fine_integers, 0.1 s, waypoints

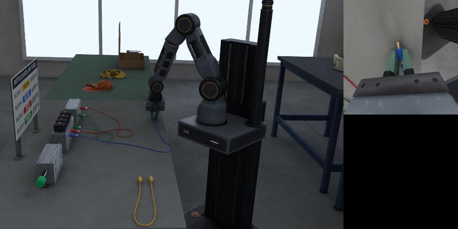R 147 -301 16, -13 -16 -98, -79 61 1, 13. Base. Camera 1536 1131 699, -69 -65 -32, -70 72 4
14731,-30079,1590,12980,-26455,1250,1251,0,0,0

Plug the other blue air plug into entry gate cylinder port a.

14731,-30078,1990,12917,-26533,1186,0,60,0,-11
